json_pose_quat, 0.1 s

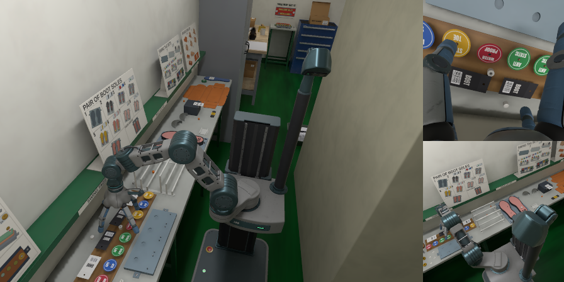R 312 -505 931, 9 0 -100, 87 -48 8, 155, tips 0 -87 160, 119 0 142, 0 88 160, -119 0 143. Base. Camera 967 -11 1855, -81 -15 -56, -21 98 5
{"arm": {"position": [0.312, -0.505, 0.931], "rotation": [0.021, 0.859, 0.510, 0.038], "gripper": 0.155, "thumb": [0.000, -0.087, 0.160], "index": [0.119, 0.000, 0.142], "middle": [0.000, 0.088, 0.160], "ring": [-0.119, 0.000, 0.143]}, "base": [0.000, 0.000, 0.000]}

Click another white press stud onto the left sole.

{"arm": {"gripper": 0.160, "thumb": [0.000, -0.093, 0.157], "index": [0.124, 0.000, 0.139], "middle": [0.000, 0.092, 0.158], "ring": [-0.123, 0.000, 0.139]}}
